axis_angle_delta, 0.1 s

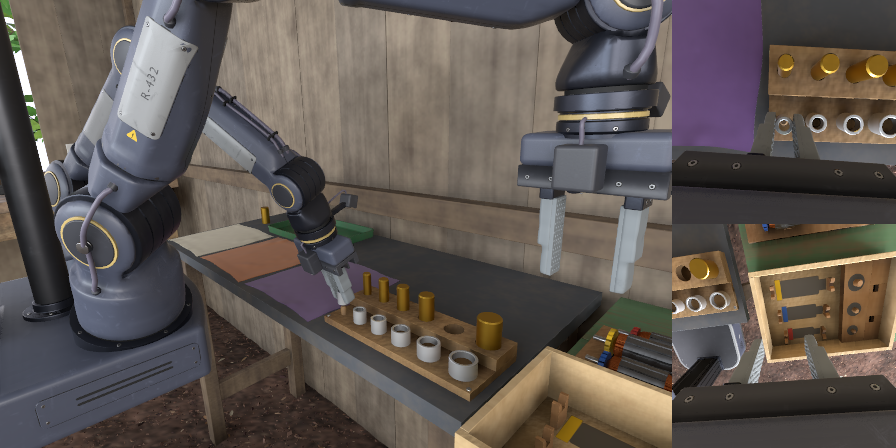R 359 -623 214, 0 0 -100, 0 -100 0, 47. L 381 -234 54, 34 0 -94, 0 -100 0, 19. Base. Camera -17 -752 359, 58 77 -26, 79 -62 -6

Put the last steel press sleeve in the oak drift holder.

right position: 0.0 0.0 0.0
left position: 0.0 -0.1 -0.2; rotation: -0.69 -0.64 -0.33 0.1; gripper: 1.5
